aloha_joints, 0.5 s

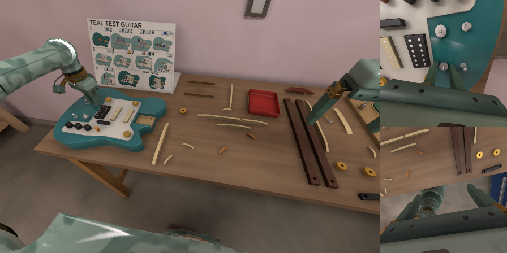R joints 116 61 -88 120 -117 126 -163, 393 -265 1120, 0 0 -100, 0 -100 0, 110. L joints 83 58 -81 64 116 -100 -161, 539 493 921, 1 0 -100, 30 96 0, 28. Torso joints 328. Base. Head 10 52. Camera 144 13 1357, 61 11 -79, 17 -98 0
[1.445, 1.015, -1.414, 1.116, 2.018, -1.748, -2.807, 0.25, 2.023, 1.058, -1.534, 2.101, -2.043, 2.199, -2.842, 1.00, 0.328, 0.000, 0.000, 0.000, 0.174, 0.907]

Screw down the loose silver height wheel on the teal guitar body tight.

[1.506, 1.018, -1.515, 1.115, 2.055, -1.714, -1.961, 0.25, 2.025, 1.058, -1.534, 2.101, -2.043, 2.200, -2.843, 1.00, 0.328, 0.000, 0.000, 0.000, 0.173, 0.908]
